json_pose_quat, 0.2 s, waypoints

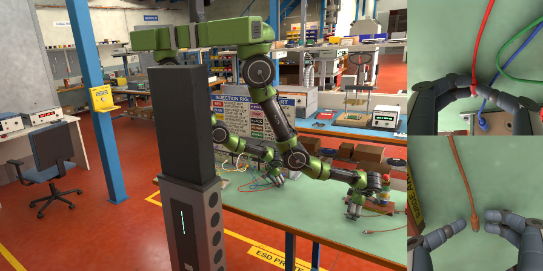R 385 -520 3, -8 26 -96, -95 -31 0, 26, tips 0 -22 130, 12 21 130, -12 21 131. L 486 -121 3, 26 -11 -96, 38 92 0, 4, tips 0 9 126, 12 -12 130, -12 -12 131. Base. Camera -867 -721 838, 73 60 -33, 61 -79 -9
{"right": {"position": [0.385, -0.520, 0.003], "rotation": [0.080, -0.801, 0.584, 0.110], "gripper": 0.026, "thumb": [0.000, -0.022, 0.130], "index": [0.012, 0.021, 0.130], "middle": [-0.012, 0.021, 0.131]}, "left": {"position": [0.486, -0.121, 0.003], "rotation": [0.138, 0.192, 0.971, -0.029], "gripper": 0.004, "thumb": [0.000, 0.009, 0.126], "index": [0.012, -0.012, 0.130], "middle": [-0.012, -0.012, 0.131]}, "base": [0.000, 0.000, 0.000]}

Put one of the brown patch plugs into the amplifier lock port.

{"right": {"position": [0.385, -0.519, 0.000], "rotation": [0.080, -0.801, 0.583, 0.111], "gripper": 0.025, "thumb": [0.000, -0.020, 0.130], "index": [0.012, 0.019, 0.131], "middle": [-0.012, 0.018, 0.131]}, "left": {"position": [0.486, -0.120, 0.001], "rotation": [0.138, 0.192, 0.971, -0.028], "gripper": 0.000, "thumb": [0.000, -0.009, 0.112], "index": [0.012, 0.006, 0.119], "middle": [-0.012, 0.007, 0.118]}}
